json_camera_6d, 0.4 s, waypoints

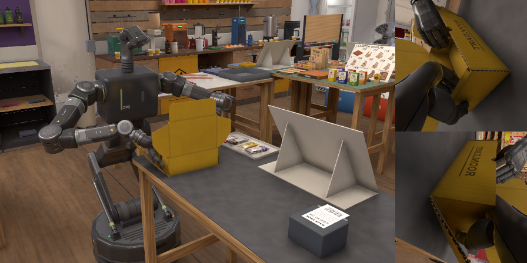R -136 136 1503, 40 82 -42, 88 -21 43, 0, tips 9 37 124, 17 49 125, 4 50 124, -12 54 120, -30 50 109. L 52 74 1600, 30 94 -15, 88 -21 43, 12, tips 14 -34 121, 21 -58 122, 4 -64 123, -12 -68 121, -27 -70 110. Base. Camera 643, -2 -95 -32
{"right": {"position": [-0.136, 0.136, 1.503], "rotation": [-0.262, 0.540, 0.800, 0.880, -0.206, 0.427], "gripper": 0.000, "thumb": [0.009, 0.037, 0.124], "index": [0.017, 0.049, 0.125], "middle": [0.004, 0.050, 0.124], "ring": [-0.012, 0.054, 0.120], "little": [-0.030, 0.050, 0.109]}, "left": {"position": [0.052, 0.074, 1.600], "rotation": [-0.376, 0.257, 0.890, 0.878, -0.208, 0.431], "gripper": 0.012, "thumb": [0.014, -0.034, 0.121], "index": [0.021, -0.058, 0.122], "middle": [0.004, -0.064, 0.123], "ring": [-0.012, -0.068, 0.121], "little": [-0.027, -0.070, 0.110]}, "base": [0.000, 0.000, 0.000]}

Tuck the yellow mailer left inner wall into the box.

{"right": {"position": [-0.137, 0.150, 1.504], "rotation": [-0.264, 0.543, 0.797, 0.881, -0.201, 0.429], "gripper": 0.000, "thumb": [0.018, 0.062, 0.114], "index": [0.020, 0.036, 0.119], "middle": [0.004, 0.047, 0.122], "ring": [-0.012, 0.054, 0.120], "little": [-0.028, 0.049, 0.109]}, "left": {"position": [0.049, 0.097, 1.606], "rotation": [-0.307, 0.371, 0.876, 0.878, -0.245, 0.412], "gripper": 0.000, "thumb": [0.019, -0.064, 0.108], "index": [0.020, -0.046, 0.118], "middle": [0.004, -0.057, 0.121], "ring": [-0.012, -0.061, 0.121], "little": [-0.027, -0.063, 0.110]}, "base": [0.000, 0.000, 0.000]}
